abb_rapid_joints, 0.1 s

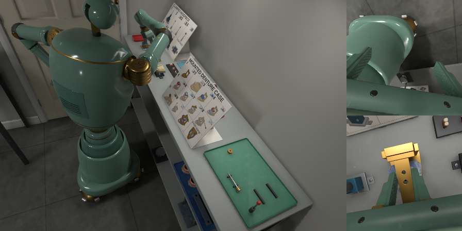R joints 108 -2 -97 62 -140 114 67, 612 -8 975, 29 -26 -92, -67 -75 0, 25. L joints -17 85 -52 125 -155 33 -23, 113 339 650, -8 -26 -96, 96 24 -15, 110. Torso joints 260. Base. Camera -614 -695 1744, 65 23 -72, 45 -89 11
T_ROB_R: MoveAbsJ [108.5,-2.5,-96.8,61.6,-140.1,114.3,67.3], vmax, fine, tool0;
T_ROB_R: g_MoveTo 25.4;
T_ROB_L: MoveAbsJ [-17.5,85.5,-51.8,125.4,-155.5,32.5,-22.7], vmax, fine, tool0;
T_ROB_L: g_MoveTo 110.0;
Set_torso [260.3];
Set_base [0.0,0.0,0.0];

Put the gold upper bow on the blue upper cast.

T_ROB_R: MoveAbsJ [107.9,-2.5,-96.9,61.4,-140.3,113.9,67.6], vmax, fine, tool0;
T_ROB_R: g_MoveTo 0.3;
T_ROB_L: MoveAbsJ [-17.5,85.5,-51.8,125.4,-155.6,32.5,-22.7], vmax, fine, tool0;
Set_base [0.0,-0.1,0.0];
